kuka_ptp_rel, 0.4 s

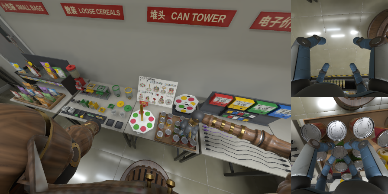R joints 62 70 -121 118 57 -75 29, 496 -245 81, 0 0 -100, 80 60 0, 46, tips 0 -33 178, 33 0 177, 0 32 178, -32 0 177. L joints 33 37 88 93 -37 -94 7, 80 782 27, 0 0 -100, 64 -77 0, 120, tips 0 70 179, 69 0 179, 0 -69 179, -69 0 179. Torso joints 453. Base. Camera 110 19 934, 63 15 -76, 23 -97 0

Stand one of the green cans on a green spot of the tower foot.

R: PTP_REL {A1 0.11, A2 2.90, A3 3.15, A4 3.84, A5 3.43, A6 -2.51, A7 1.22}
R: GRIP(30.5)
R: SET_index({index_x 1.0, index_y 0.1, index_z 0.4})
L: PTP_REL {A1 0.05, A2 -0.02, A3 0.01, A4 -0.10, A5 0.03, A6 0.07, A7 0.01}
L: GRIP(120.6)
